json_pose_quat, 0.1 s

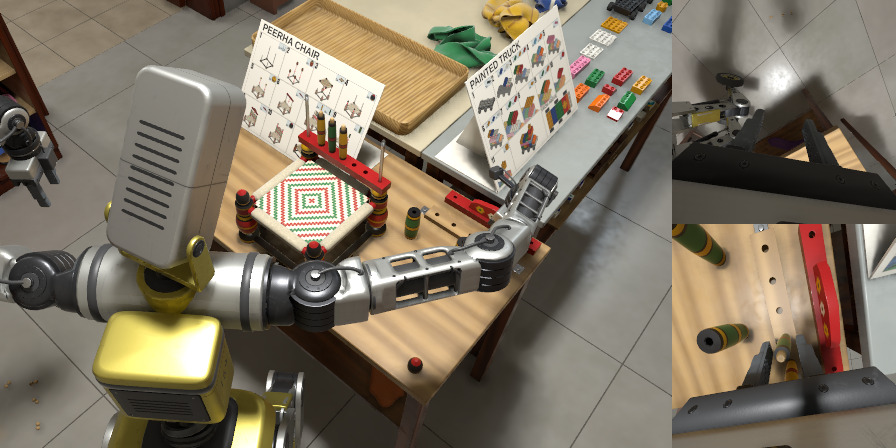R 424 -599 798, 16 21 -97, 79 -61 0, 34. L 349 379 942, 0 0 -100, 100 6 0, 54. Base. Camera -456 -288 1899, 62 4 -78, 7 -100 0
{"right": {"position": [0.424, -0.599, 0.798], "rotation": [0.059, -0.889, -0.439, -0.117], "gripper": 0.034}, "left": {"position": [0.349, 0.379, 0.942], "rotation": [0.003, 0.687, 0.726, 0.000], "gripper": 0.054}, "base": [0.000, 0.000, 0.000]}

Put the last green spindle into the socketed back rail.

{"right": {"position": [0.424, -0.599, 0.796], "rotation": [0.059, -0.889, -0.438, -0.117]}, "left": {"position": [0.349, 0.380, 0.942]}, "base": [0.000, 0.000, 0.001]}
